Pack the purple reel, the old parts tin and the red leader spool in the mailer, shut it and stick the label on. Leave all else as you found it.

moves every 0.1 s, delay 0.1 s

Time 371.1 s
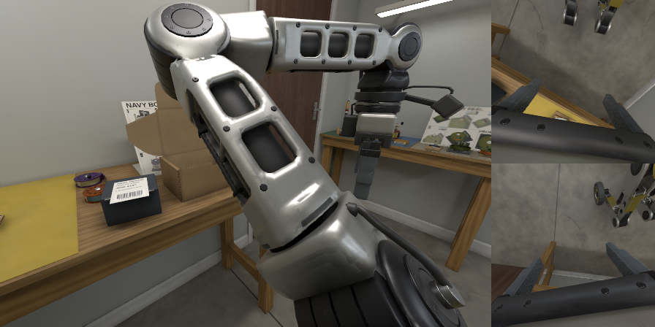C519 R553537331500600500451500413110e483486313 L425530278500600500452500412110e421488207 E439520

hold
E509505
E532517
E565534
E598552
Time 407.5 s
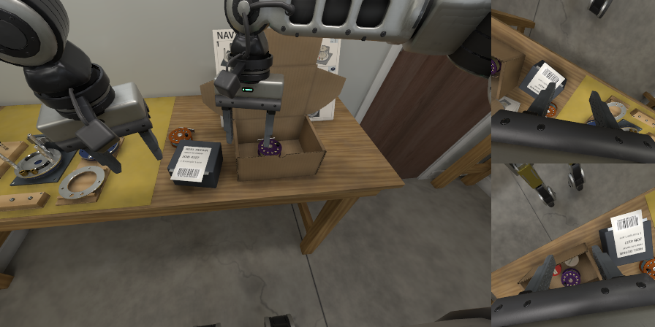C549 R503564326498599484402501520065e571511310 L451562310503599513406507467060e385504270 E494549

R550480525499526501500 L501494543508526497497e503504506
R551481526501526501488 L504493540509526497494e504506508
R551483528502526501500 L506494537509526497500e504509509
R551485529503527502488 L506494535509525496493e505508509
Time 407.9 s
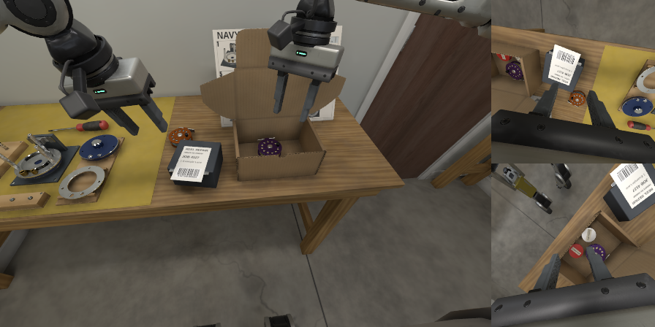C549 R527555338489598486420500561045e591508301 L452559330517596522402515511051e387507273 E494549

R550487531503527502500 L508495534509525496500e507508511
R548489534503526502497 L509494534509526497493e509508513
R543493539500525503500 L510494534509526497500e512508515
R537497544497524505500 L510495532509525496493
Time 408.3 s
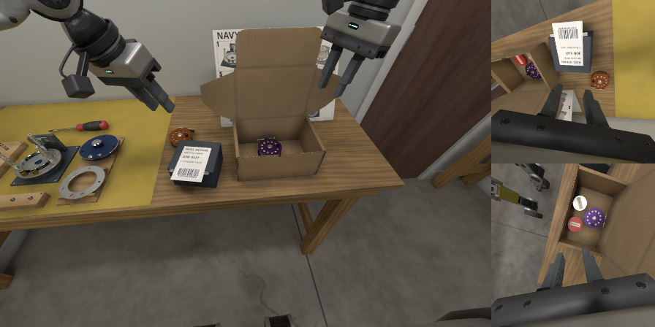C549 R546549350482598495446495584030e598508296 L455557343529592524412516544037e389510277 E494549

R528501542496521505500 L510496528508522497500
R519503538496517504500 L509498523507519497500
R514504535496514503500 L510499520507519498500
R511504530497512503500 L510501518507522499500
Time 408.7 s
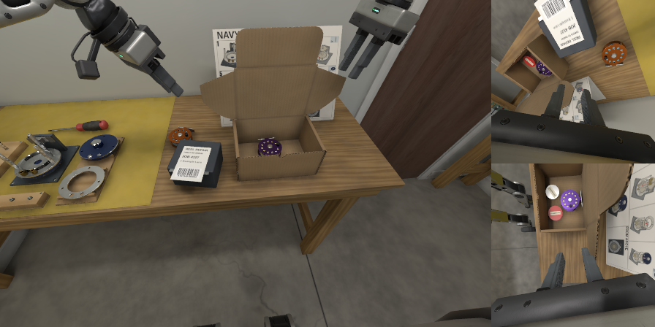C549 R560549369473596496479498598030e587510304 L460555357543587522435513575030e397515285 E494549

R508503523498509502500 L512502517507525499500
R504502512499505501500 L513503516507526499500
R500501503500501500500 L514505514507526499500
L513505512506524499500e529505516
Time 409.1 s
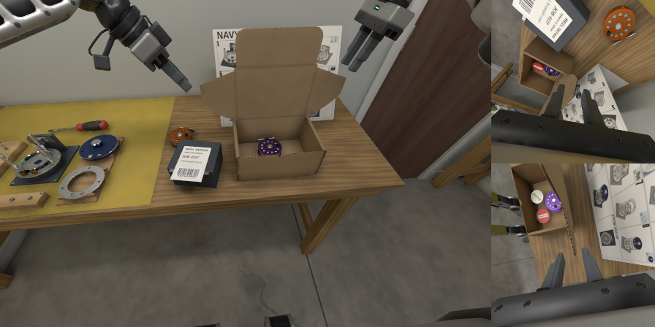C549 R563550377469595496490501600030e577511308 L465556364551585513467506594030e408519293 E494549

L511504510505519499500e527501514
L506503506503511500500
hold
R499500500
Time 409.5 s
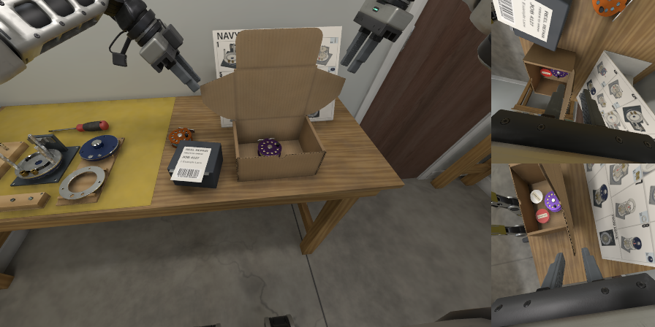C549 R563550377469595497490500599030e577511308 L469558367554584505489501599030e415520296 E494549

hold
hold
hold
L500499501
hold
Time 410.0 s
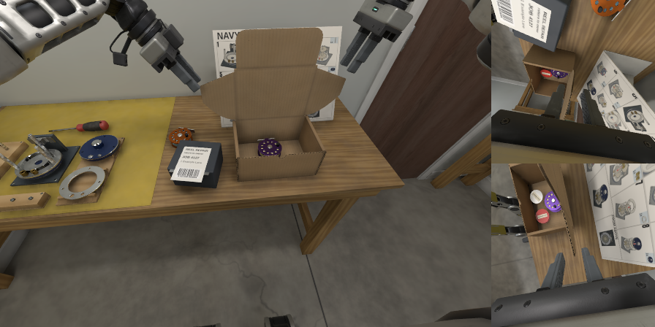C549 R563550377469595497490500599030e577511308 L469558367554584505490500599030e416520297 E494549

L500500501
hold
hold
R499502500 L501501500
R495511500 L505510501
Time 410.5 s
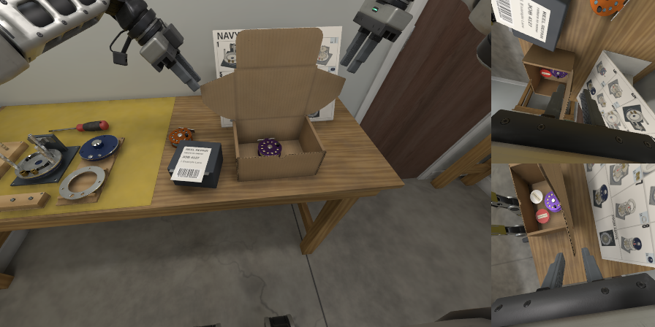C549 R563550377469595497489500599030e577511308 L469558368554584505490500599030e416520297 E494549

R492520500 L510519502
R491525501 L513522502
R492523500 L512520501
R495513499 L507511500
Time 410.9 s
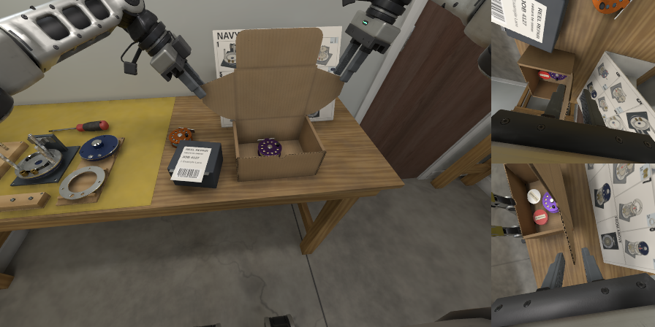C549 R559559377469595497489500599030e581516308 L473565368554584505490500599030e418524298 E494549

R499504499 L502504500
hold
R500500500500500500470 L500500500501500500470
hold
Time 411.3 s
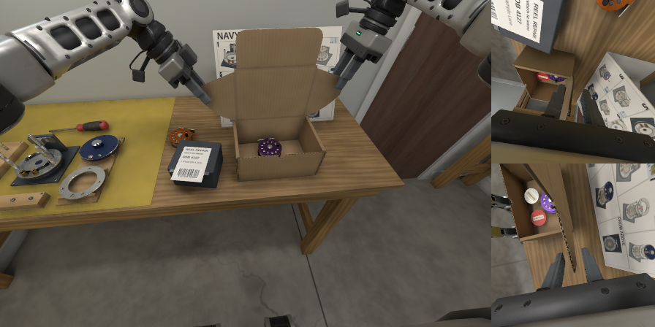C549 R559561377469595497490500599030e581516308 L474567368554584505490500599030e418525298 E494549

hold
hold
hold
hold
R501500497500507500500 L500500497500493500500
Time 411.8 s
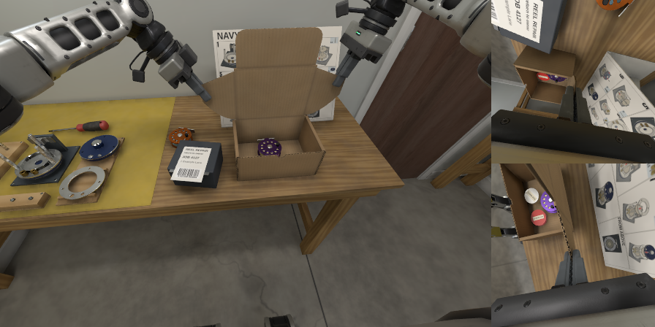C549 R559561377469595497489500599002e581516308 L474567368554584506490500599002e418525298 E494549

R501500493500514500500 L501500493500485500500
R500500488500520500500 L503500488500479500500e470494487
R499500486500524500500 L504500486500476500500e471489485
R497500484500527500500e530493479 L507500484500473500500e477485487
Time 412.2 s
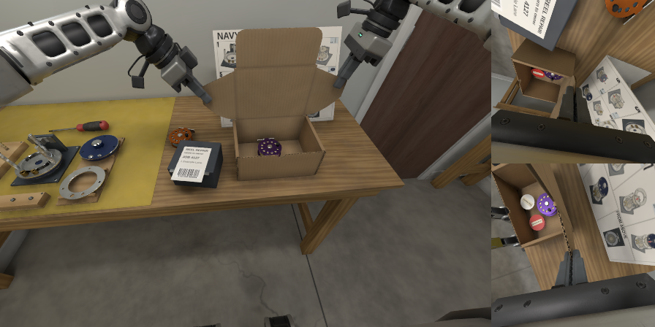C549 R559561375469595503508500600002e591516303 L475567365552584516471500596002e410524294 E494549

R495500483499530500500 L509500484500471500500
R493499484499531500500 L511500485499470500500
R491499485499530500500 L513500486499470500500
R489500487500530500500 L514500488499470500500
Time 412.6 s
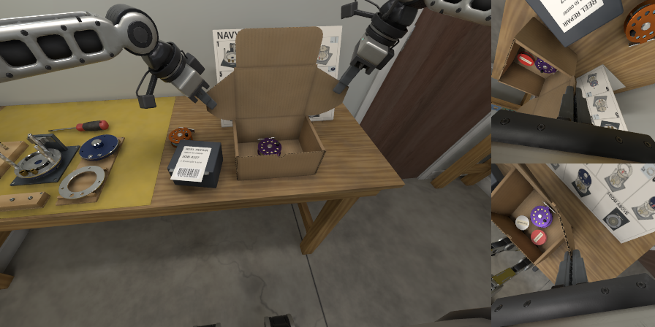C549 R556561367474595517553500585002e604512293 L479567358539584538430500572003e403515290 E494549

R488500487500530500500 L516500489499470500500
R487500489499530500500 L517500491499470500500
R486499490499530500500 L518500493499470500500e533486513
R485500492500528500500 L517501496499472500500e537488513
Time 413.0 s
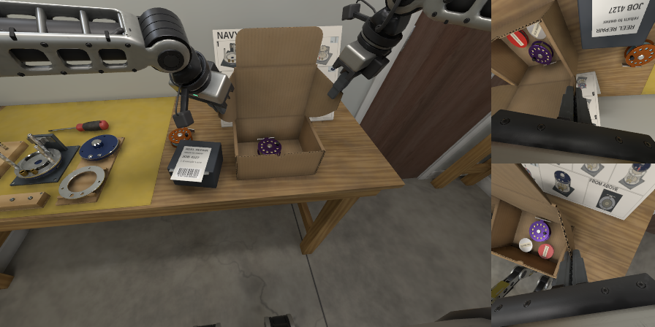C549 R551561362484595527585500553002e605510291 L486566354518584552406500534002e414508294 E494549

R486500494500526500500 L516501497499474500500
R486500497500523500500 L514501499499476500500
R487500498500521500500e487490508 L513501499500479500500
R490500497501516500500 L510502499501484500500
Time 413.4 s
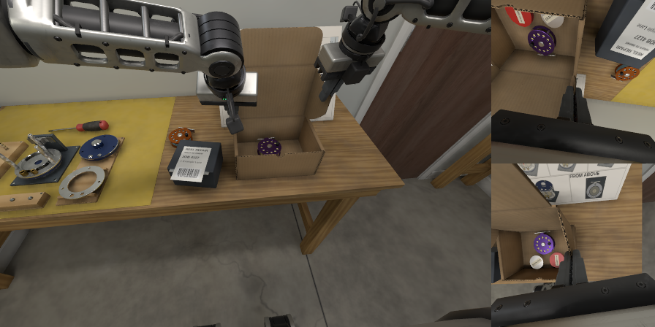C549 R546561359494595531598500521002e602507293 L492567353500584555400500500002e425506298 E494549

R494502496503510501500 L507503498503490500500
R497504494507505501500 L504505496506495500500
R500507491511502501500 L502508494510498501500
R501511489515500501500 L500512492515500502500
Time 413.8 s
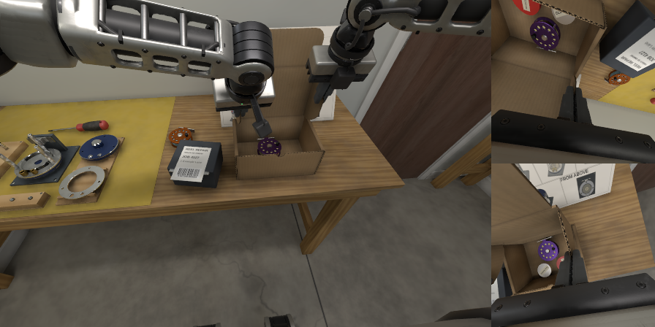C549 R543562357498592539600500503002e602506292 L495568351490579561402501482002e433507299 E494549

R502514487519500502500 L500515491519500503500
R502516486520499502500 L500517491520500503500e514507503
R502517487519499502500 L500517492519501503500e517511504
R502517489517499502500 L500516493517501503500e517514504
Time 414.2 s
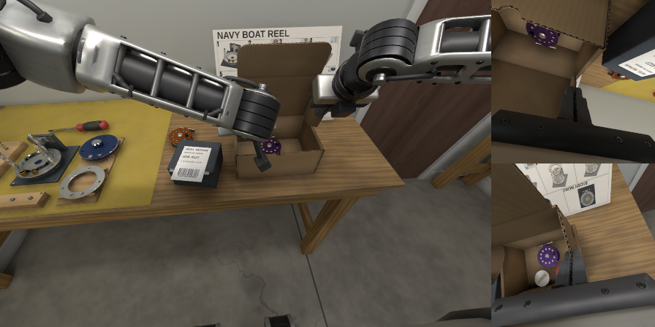C549 R544568352496577564600502505002e611513285 L495574348488558581401503484002e438510301 E494549

R501515491514499501500 L500514495515500503500e518514503
R501509495508499501500 L500509497509500502500
L500503499
hold
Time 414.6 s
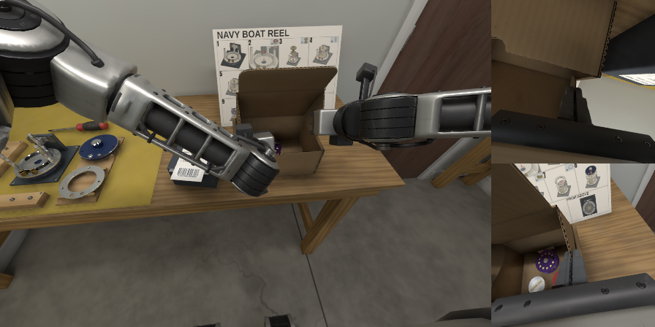C549 R544573349494564577600502506002e613518283 L495578346488542590401503485002e443514301 E494549

hold
R500501500499500500520
hold
R500500500
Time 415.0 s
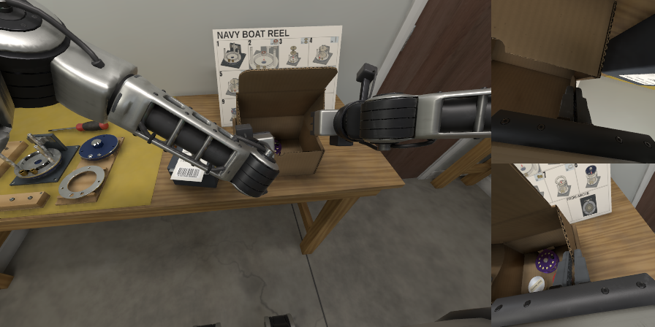C549 R544573349494564577600502506022e613518284 L495578346488542590401503485002e443514301 E494549

hold
R501499499
R501495495497500500500
R501490489494500500500
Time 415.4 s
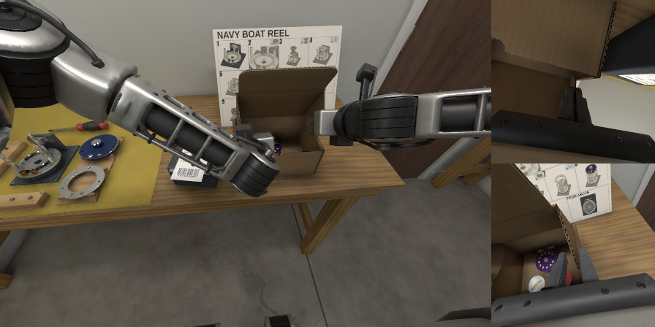C549 R544573349494564576600502506022e613518283 L495578346488542590401503486002e443514301 E494549

R501486485491500499500
R501483483490498498500
R497473485493492494500e501482493
R492464489498486489500e498478496
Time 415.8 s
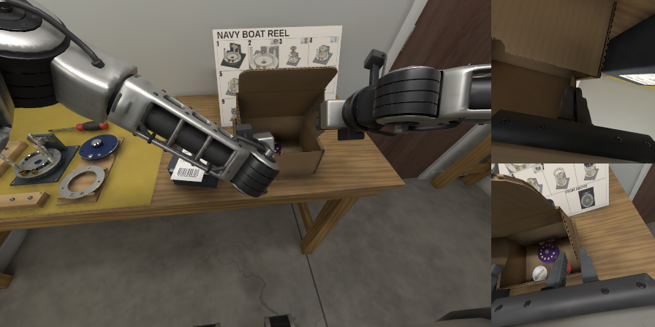C549 R545566342493574567600501509022e615512280 L495578346488542590401503486002e443514301 E494549

R489457491500482485500
R488454491500480484500
R488454493500479483500
R488457497500479483515
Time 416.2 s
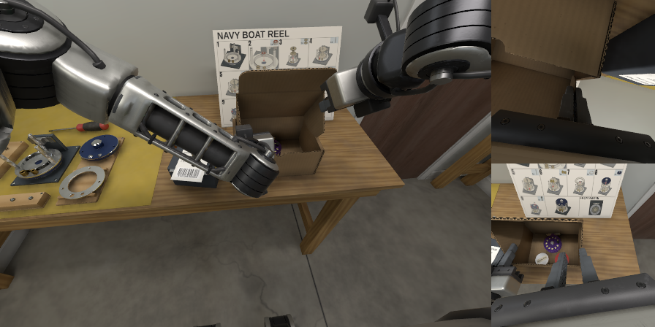C549 R540547337492576565591480535022e612502279 L495579346488542590401503486002e443514301 E494549

R487464505500479484500e487477503
R486471513499479485530
R486479521498479485500
R486484527497479485520
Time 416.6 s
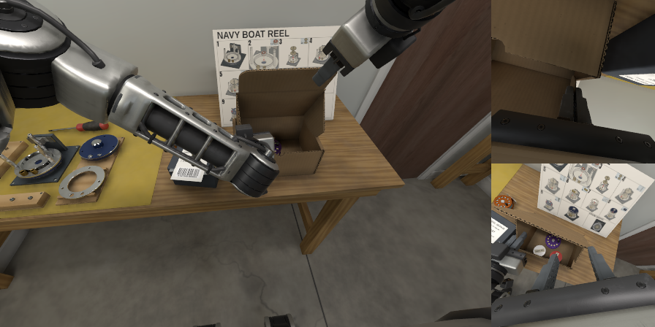C549 R535533339491578562572462558060e608495281 L495579346488542590401503485002e443514301 E494549

R486488529497479485500
R486490527498479486500
R489495520499479485500
R493498512499479484500
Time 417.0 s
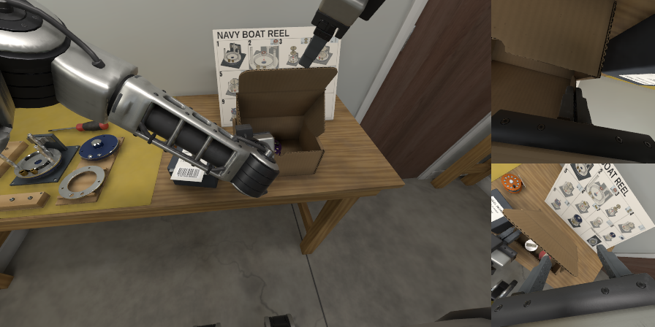C549 R529527351490583555541453578080e598491288 L495579346488542590401503486002e443514301 E494549

R495501507499479483500
R495504507500480484500
R495511509500486488500e489498507
R496518509500492493500e492501507
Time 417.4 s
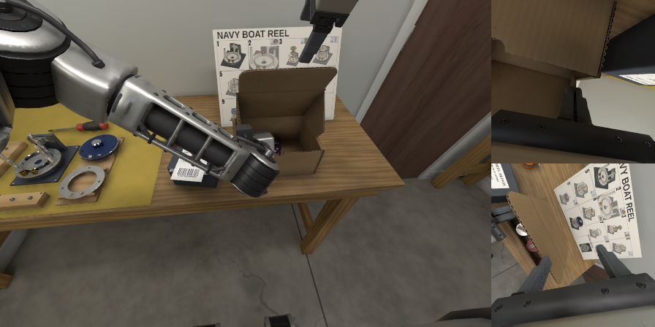C549 R526527355494585552503448586080e592490292 L495579346488542590401503486002e443514301 E494549

R499522499500496497500e500505503
R501525487
R502526484
R502531486
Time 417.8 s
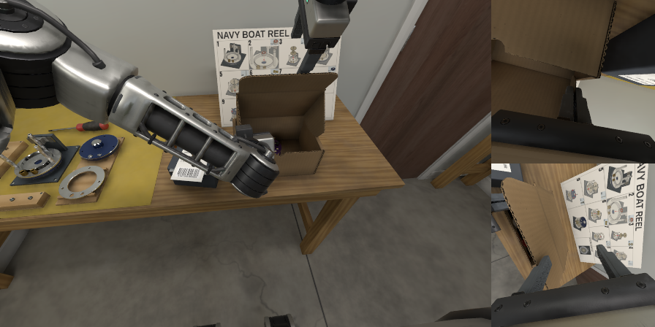C549 R525536355496586552493448585079e592491294 L495579346488542590401503486002e443514301 E494549

R501535494
R500535502500500500491
R500532507
R500529508501500500465
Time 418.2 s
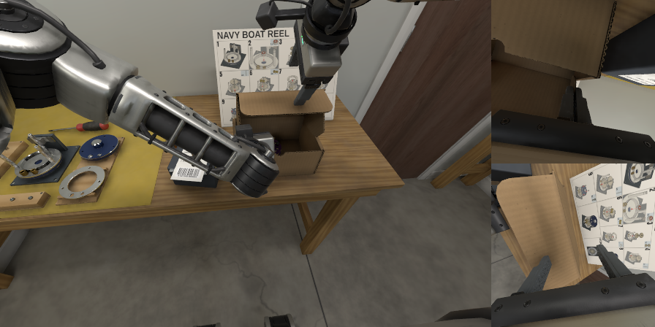C549 R525550352496586551493449586071e593497296 L495579346488542590401503485002e443514302 E494549

R500524504e499506504
R499517499
R499512497
hold
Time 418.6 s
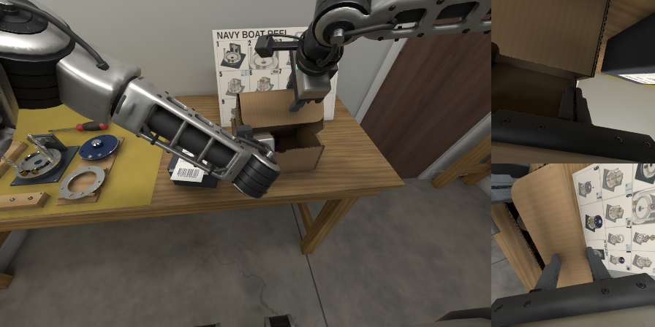C549 R525558353496585553493447584045e593499297 L495579346487541590401502485003e444515301 E494549

hold
hold
L501498500499501499520
hold
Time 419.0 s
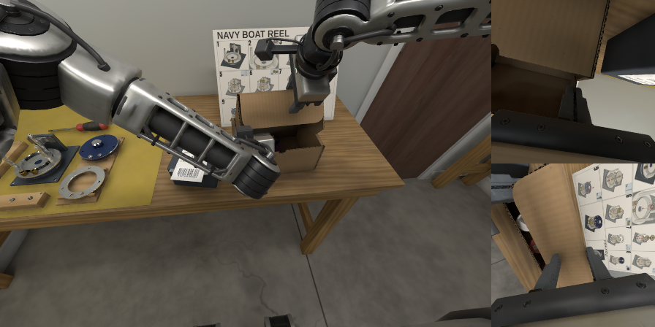C549 R525558353496585553493447584045e593499296 L495579346487541590401502485003e444515301 E494549

hold
R500503501 L499502500499500499500
L499501499
L500498493
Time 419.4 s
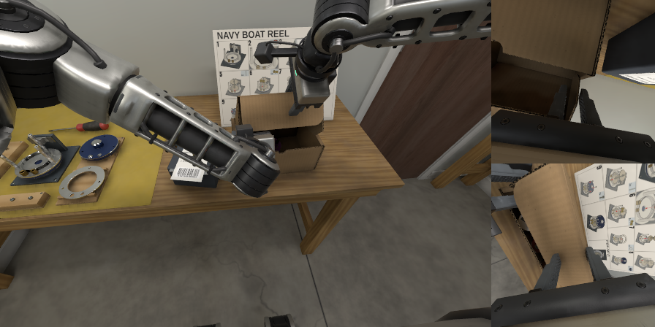C549 R525559352496585552492448585045e593499297 L495579346488542590401503485023e443514302 E494549

R500503502 L502494486
R501505507499497500500 L503491480
R501509511499494500500 L502489478499500498500e500493499
R502514506500496500500 L496490485497500489500e483491498
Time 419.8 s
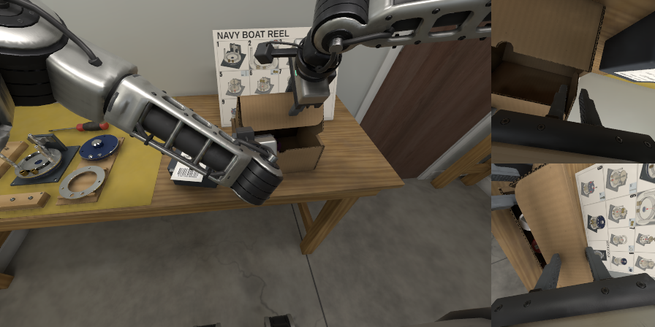C549 R525560354494586551489449585044e594500297 L496575339488542590401503485023e443512301 E494549

R503517498 L489491493494501480500
R503519494 L485490496492501475500
R502521493 L485489496492501474500
R502522493 L487490497493502474500e444503484
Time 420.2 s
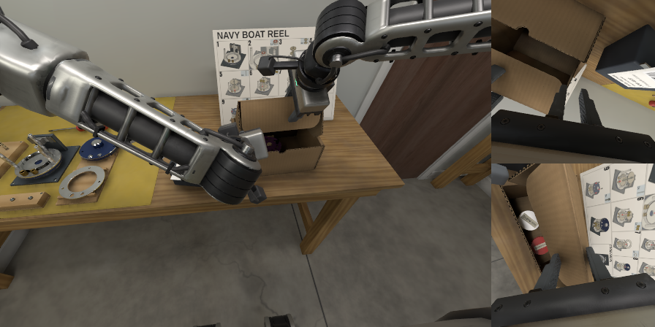C549 R526565353493585551487448585045e595502297 L492571335501551586405527485023e429511299 E494549

R502521494 L486490497493502474500e447504479
R502519494 L486491496492502474500
R502519493 L486495495492501474516
R502517493 L482502492490501476500
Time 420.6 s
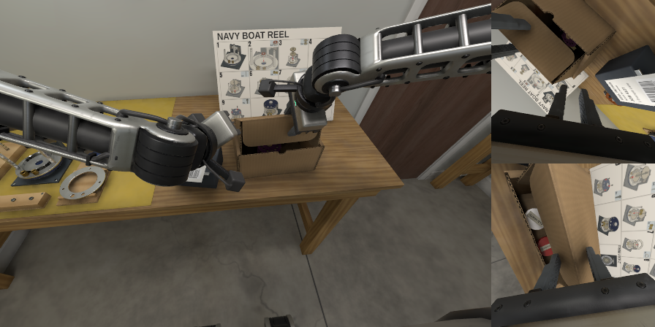C549 R526573350492585552487448584046e595506298 L486567334524555580421559482023e405514291 E494549

R502513495499500500500 L477508489488501477530
R501508498 L473515485487500477500
L471521482486500477500e460519448
L468523480486500477500e466517443
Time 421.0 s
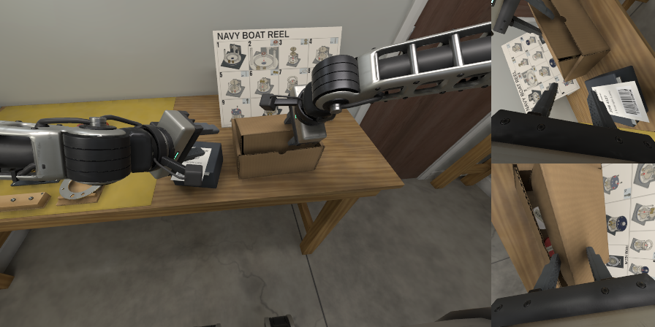C549 R527578347492585551487448584046e596508298 L475572327546556569450581468053e380524268 E494549

L466522478487500476500e471514439
L466522477487500476500e478511441
L467521477488500477500e486501452
L473516483491500481500
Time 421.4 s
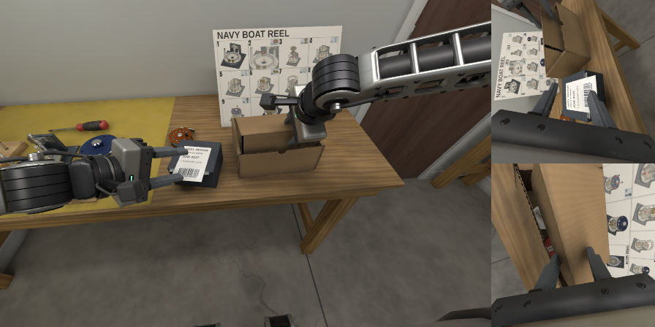C549 R527578347492585551487448584046e596508298 L463579319563550559476585453053e372528248 E494549

L481510489494500486500
L491505494496500493500
L497502498
hold
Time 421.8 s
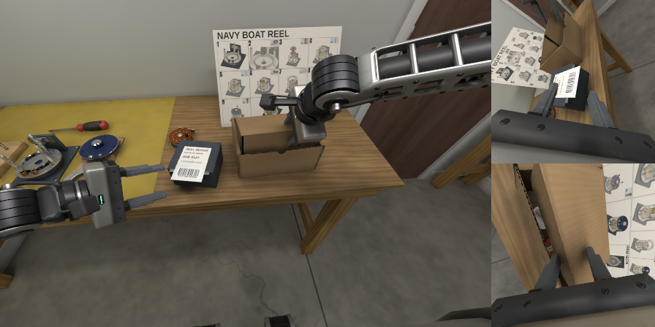C549 R527578347492586551487448585046e596508298 L454585313572541555495583445053e370525239 E494549

hold
R503506492491500499527 L507505505
R504512484484500498530 L513509511
R503517486486500498500 L515509516
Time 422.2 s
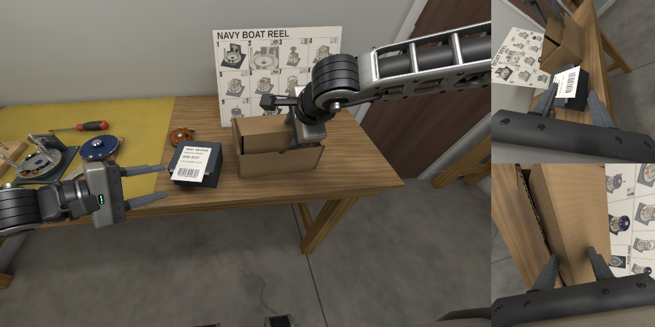C549 R527579345493588547487453587066e596508298 L455585314573542555494583445053e370526240 E494549

R502521490491500498500 L514505520
R501519494e496504504 L512503519
R501516497 L509501516
R500509498 L504500509
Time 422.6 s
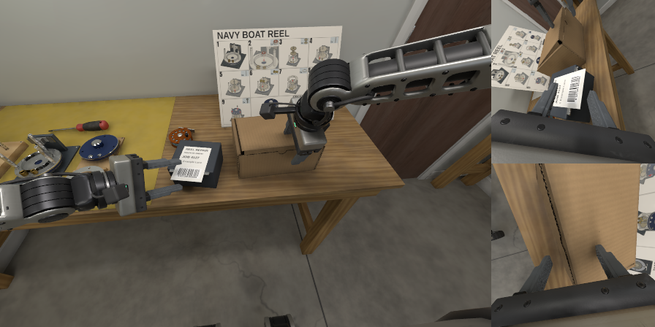C549 R528586341495594534486465593076e594510299 L461588321573542555494583444053e372533249 E494549

L501499503
hold
L500500500500500500460
L500500500500500500460
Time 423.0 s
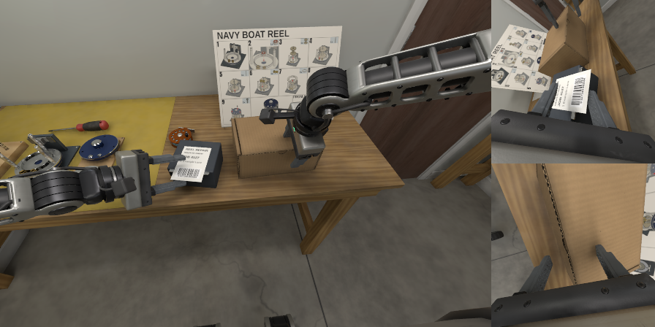C549 R528588341495594535486465592076e594510300 L462588324572542555494583444053e373534251 E494549

L500500500500500500465
hold
hold
hold
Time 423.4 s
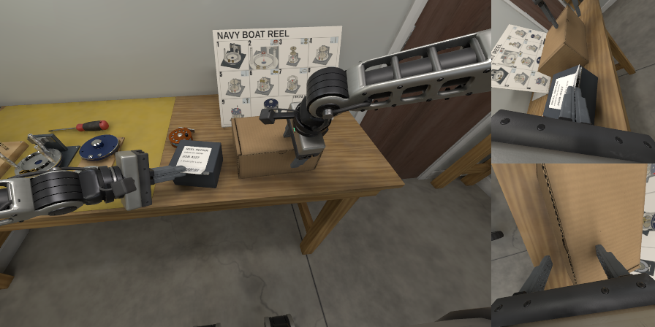C549 R528588341495593535486464592076e594510300 L462588324572542555494583444000e373534251 E494549

R500489499 L500492498506500499500
R500477500 L500485496512500498500
R497473507497500500500 L500483494514500498500
R495481513495500499490 L500483495514500499500
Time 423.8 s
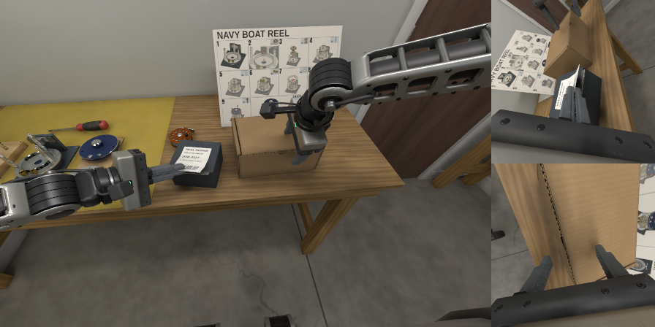C549 R528582341495594534486466593076e595507299 L462584322573534559496589454000e372540243 E494549

R492487522492500498500 L502484497515500499500
R489490527490500498460 L504483498515500498500
R489492527490500499465 L513482501511498498500
R490493524492500499478 L524480506506496499500
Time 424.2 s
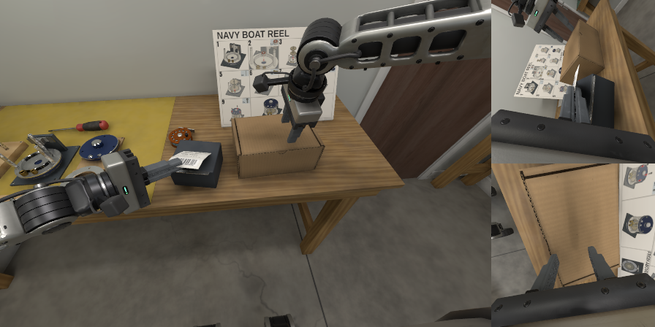C549 R525577349497597523485476596036e588506303 L463578321574521564497596472000e373548237 E494549

R491494524492500499500 L537481513503494500500
R489493526491500499500 L546483519501493500500
R490493526491500498500 L551488524500493500500
R491493523492500498500 L553492526500493500500
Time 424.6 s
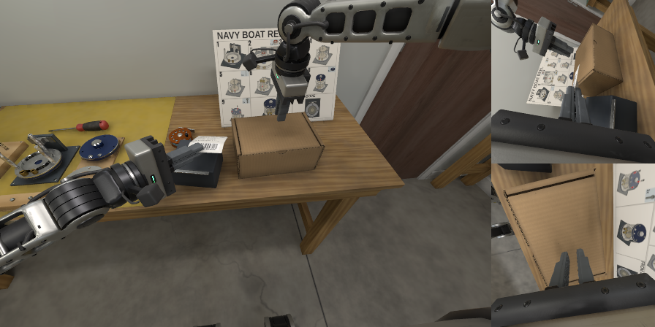C549 R520574360498600510485490598014e575509308 L478570326568517571499597477000e385569242 E494549

R495496514 L554498526500494500500
R498498505499500500500 L554501527500494500500
L554502526500494500500
L551502525500494500500e563512521
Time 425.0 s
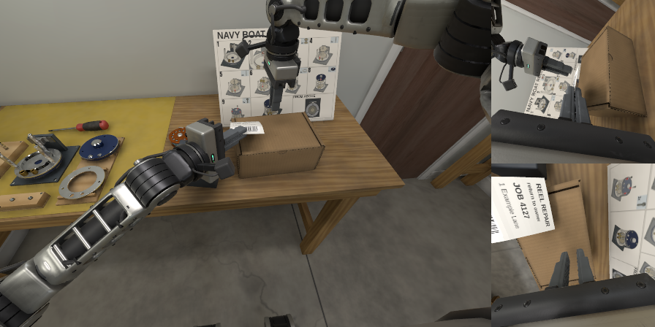C549 R518571366500600502484498599014e565511311 L503568339560517578502597477000e421589258 E494549

L541501520500496500500e549504516
L529500515500497501500e535501510
L515501507e519500505
L506501502e505500502
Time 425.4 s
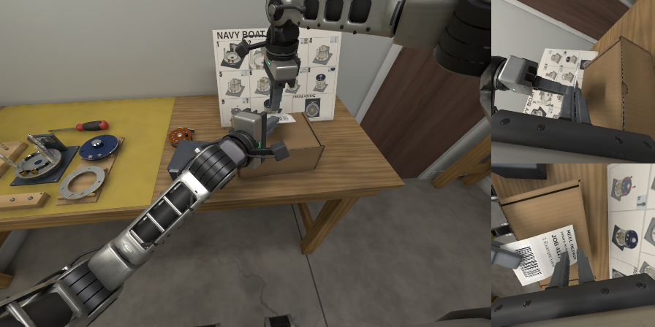C549 R518571366500600502485498599014e565511311 L518568347556517581503597477000e435590263 E494549

L501500500
hold
L500501500
L500507499
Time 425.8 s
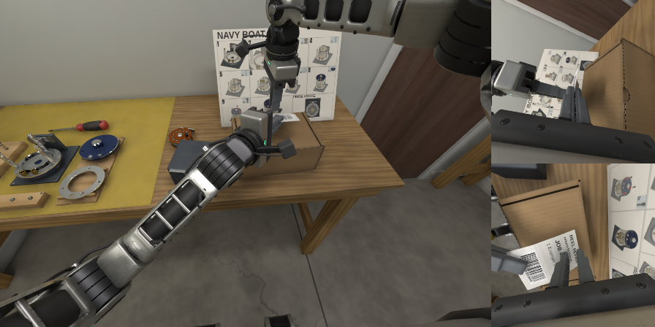C549 R518571366500600502485498599014e565511311 L519568347555517582503597477000e437590263 E494549

R500502500 L500513498
R500511501 L500517497
R500522501 L500519497
R500527500 L501517497
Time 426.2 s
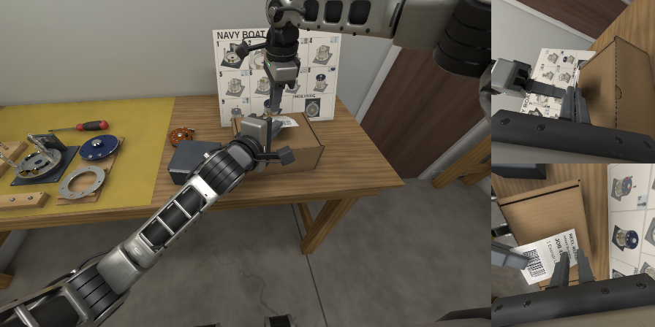C549 R518573367500600502485498599014e565512311 L519573347555517581503597477000e437591261 E494549

R500526500 L501514498
R500521500 L500509498e499502496
R500516500e498505501 L500503499500500499513e498500499
R500509500 L500500500
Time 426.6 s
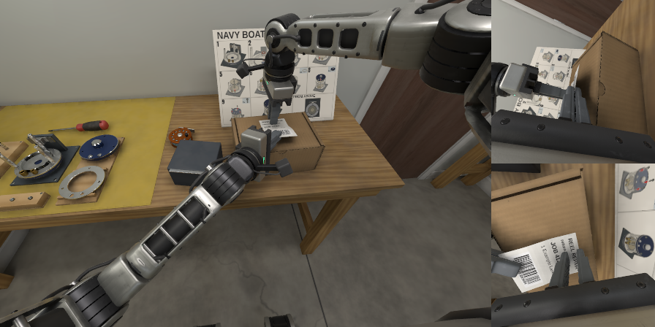C549 R518584367500600502485498599015e565516312 L519579346555517581503597477000e437593257 E494549

R500509500
hold
hold
hold
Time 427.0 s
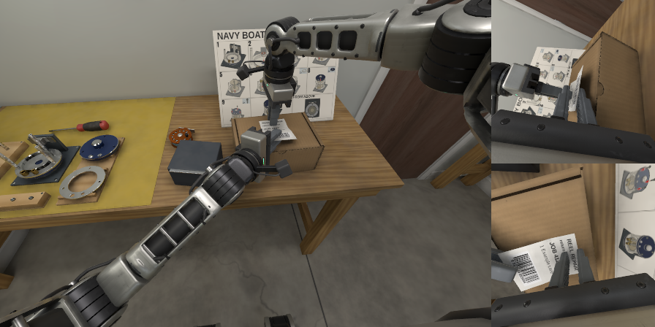C549 R518584367500600503485497599015e564517313 L520579346555517582504597478014e437593257 E494549

L494499492
L487497483
L479494481
R500507500500500500505 L473489484
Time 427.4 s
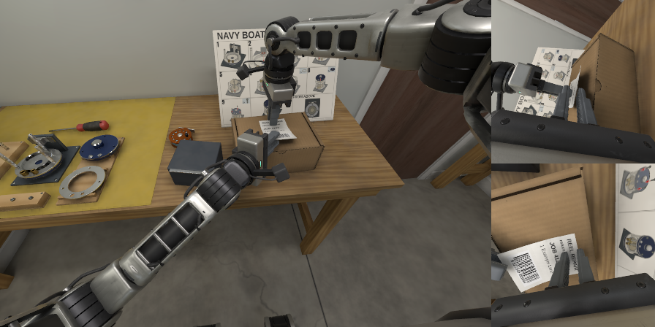C549 R518584367500600502485498599015e564517313 L517578342555517582504597478013e434594254 E494549

R500499498 L465482491e465493498
R501491493499500500504 L458474497e458486506
R501488489 L456471500e457481507
R502490484500500500507 L460474500e461480504
